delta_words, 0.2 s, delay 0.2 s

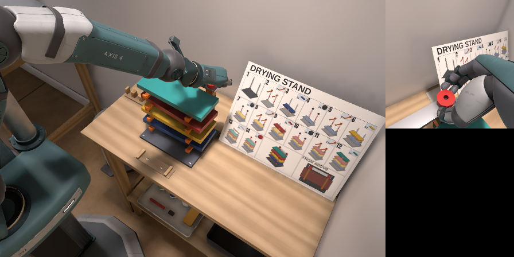R 60 616 653, 0 85 53, 100 0 0, 29, tips 10 26 123, 25 68 126, 7 72 125. Base. Camera 874, 0 79 61, 100 -1 0

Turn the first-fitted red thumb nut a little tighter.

R down 1 near 2 tipaway 0 open 14t504492501i499508500m500504500 B500500500
